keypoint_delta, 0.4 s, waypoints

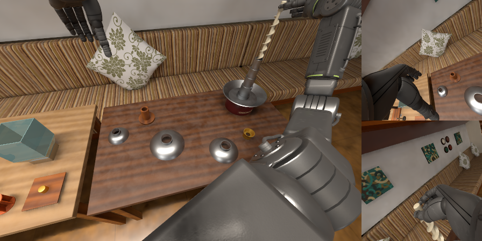R 384 133 664, -65 33 69, 72 -4 69, 11, tips 14 31 105, 18 55 105, 2 53 102, -8 34 55, -18 33 50. L -171 125 315, 0 100 0, 58 0 -81, 81, tips 13 10 103, 18 -89 104, 3 -90 105, -11 -90 102, -24 -88 86. Camera 669, 0 77 64, 100 0 0

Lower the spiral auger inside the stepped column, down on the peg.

R500628500508500508492500493t500517494i499493498m501492496r500500500l500500500 L500500500500500500500500500
